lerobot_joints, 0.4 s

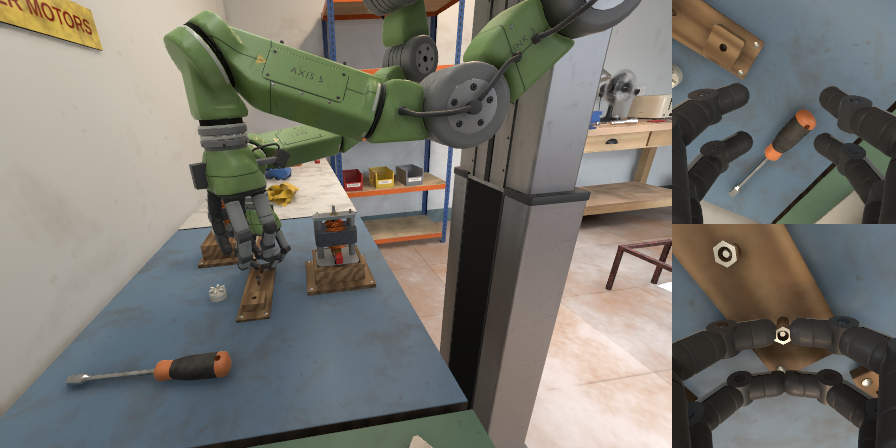R joints -25 -19 57 46 148 102 -157, 425 -38 833, 0 0 -100, 87 -50 0, 5, tips 18 -11 130, 18 11 131, -18 6 129, -18 -6 129. L joints -4 -34 70 75 56 -142 3, 411 175 980, 0 0 -100, -54 84 0, 45, tips 18 30 146, 18 -31 147, -18 -30 146, -18 30 147. Torso joints 830. Base. Camera 311 593 1174, -8 -93 -37, -99 11 -6
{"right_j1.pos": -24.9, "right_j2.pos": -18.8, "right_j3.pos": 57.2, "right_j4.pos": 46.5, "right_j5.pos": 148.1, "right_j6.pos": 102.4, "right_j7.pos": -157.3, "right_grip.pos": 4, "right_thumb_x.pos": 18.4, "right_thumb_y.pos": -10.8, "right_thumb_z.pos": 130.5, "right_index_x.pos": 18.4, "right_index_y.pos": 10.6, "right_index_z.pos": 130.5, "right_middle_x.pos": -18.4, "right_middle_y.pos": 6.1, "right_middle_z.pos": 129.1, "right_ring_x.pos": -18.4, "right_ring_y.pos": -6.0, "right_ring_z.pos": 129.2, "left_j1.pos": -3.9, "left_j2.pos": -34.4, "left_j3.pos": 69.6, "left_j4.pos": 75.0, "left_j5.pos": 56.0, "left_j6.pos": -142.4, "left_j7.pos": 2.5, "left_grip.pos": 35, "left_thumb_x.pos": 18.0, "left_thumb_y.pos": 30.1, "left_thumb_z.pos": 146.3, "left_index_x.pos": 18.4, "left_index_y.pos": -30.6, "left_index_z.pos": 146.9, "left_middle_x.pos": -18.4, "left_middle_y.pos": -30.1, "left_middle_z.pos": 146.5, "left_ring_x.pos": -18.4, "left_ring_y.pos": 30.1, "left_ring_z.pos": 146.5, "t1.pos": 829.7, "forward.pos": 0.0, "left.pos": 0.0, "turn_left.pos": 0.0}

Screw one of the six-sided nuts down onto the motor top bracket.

{"right_j1.pos": -24.9, "right_j2.pos": -22.7, "right_j3.pos": 63.6, "right_j4.pos": 49.1, "right_j5.pos": 144.7, "right_j6.pos": 109.5, "right_j7.pos": -160.7, "right_grip.pos": 0, "right_thumb_x.pos": 18.4, "right_thumb_y.pos": -7.0, "right_thumb_z.pos": 127.7, "right_index_x.pos": 18.4, "right_index_y.pos": 3.7, "right_index_z.pos": 127.3, "right_middle_x.pos": -18.4, "right_middle_y.pos": 2.2, "right_middle_z.pos": 126.9, "right_ring_x.pos": -18.4, "right_ring_y.pos": -2.3, "right_ring_z.pos": 127.0, "left_j1.pos": -3.9, "left_j2.pos": -34.5, "left_j3.pos": 69.6, "left_j4.pos": 75.1, "left_j5.pos": 56.0, "left_j6.pos": -142.4, "left_j7.pos": 2.5, "left_grip.pos": 35, "left_thumb_x.pos": 18.0, "left_thumb_y.pos": 29.3, "left_thumb_z.pos": 146.7, "left_index_x.pos": 18.4, "left_index_y.pos": -29.9, "left_index_z.pos": 146.8, "left_middle_x.pos": -18.4, "left_middle_y.pos": -29.4, "left_middle_z.pos": 146.8, "left_ring_x.pos": -18.4, "left_ring_y.pos": 30.2, "left_ring_z.pos": 146.5, "t1.pos": 829.7, "forward.pos": 0.1, "left.pos": 0.0, "turn_left.pos": 0.0}
